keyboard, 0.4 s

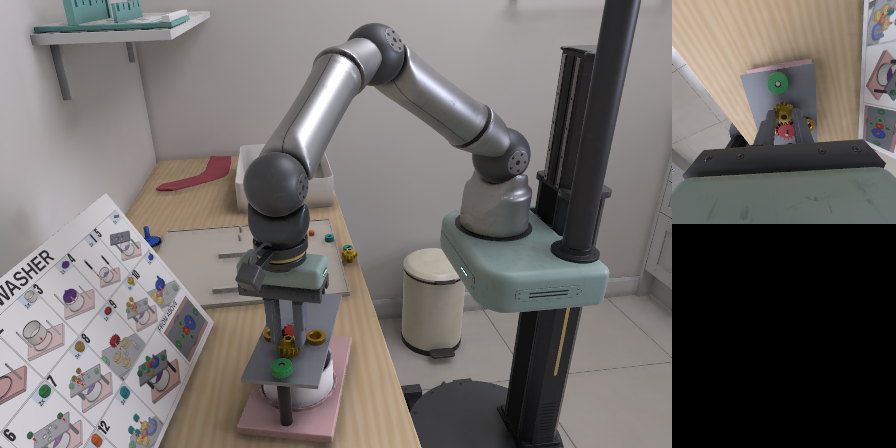R -78 441 583, 0 100 0, -98 0 22, 24. Base. Camera 1372, -1 42 91, 100 3 0

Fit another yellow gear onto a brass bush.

> r25 w3 e1 z6
